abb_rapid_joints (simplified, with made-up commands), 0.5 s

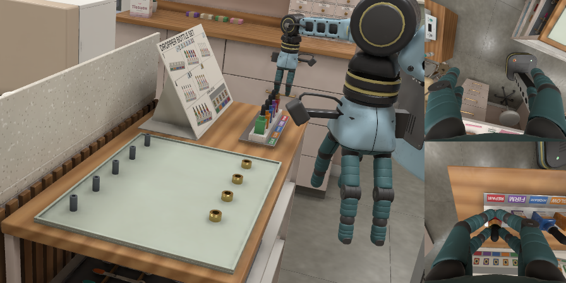R joints 87 112 -95 68 -86 82 63, 192 -732 967, 1 -2 -100, 30 95 -1, 0, tips 19 -7 131, 19 8 131, -19 12 131, -19 -14 131. L joints 160 86 -131 112 -74 115 -62, 356 407 1161, 0 0 -100, 0 -100 0, 112, tips 19 66 131, 19 -66 131, -19 -66 131, -19 66 131. Torso joints 729. Base. Camera 585 973 1459, -10 -92 -38, -99 6 10
T_ROB_R: MoveAbsJ [87.4,112.0,-95.2,67.9,-86.3,82.2,63.0], v10, fine, tool0;
T_ROB_R: g_MoveTo 0.0;
T_ROB_R: Set_thumb [18.8,-6.9,131.1];
T_ROB_R: Set_index [18.6,7.7,130.6];
T_ROB_R: Set_middle [-18.6,11.9,130.7];
T_ROB_R: Set_ring [-18.6,-13.8,131.1];
T_ROB_L: MoveAbsJ [159.8,85.7,-131.3,112.1,-74.4,114.5,-62.0], v10, fine, tool0;
T_ROB_L: g_MoveTo 111.7;
T_ROB_L: Set_thumb [18.6,66.1,131.0];
T_ROB_L: Set_index [18.6,-66.1,131.0];
T_ROB_L: Set_middle [-18.6,-66.1,131.0];
T_ROB_L: Set_ring [-18.6,66.1,131.0];
Set_torso [728.7];
Set_base [0.0,0.0,0.0];

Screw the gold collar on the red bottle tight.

T_ROB_R: MoveAbsJ [87.3,110.0,-96.6,69.4,-86.1,81.8,145.2], v40, fine, tool0;
T_ROB_R: Set_thumb [18.8,-6.3,130.9];
T_ROB_R: Set_index [18.6,6.7,130.3];
T_ROB_R: Set_middle [-18.6,12.5,132.7];
T_ROB_R: Set_ring [-18.6,-6.0,130.8];
T_ROB_L: MoveAbsJ [159.7,85.1,-131.3,112.0,-74.1,114.2,-61.7], v10, fine, tool0;
Set_base [0.0,0.1,0.0];
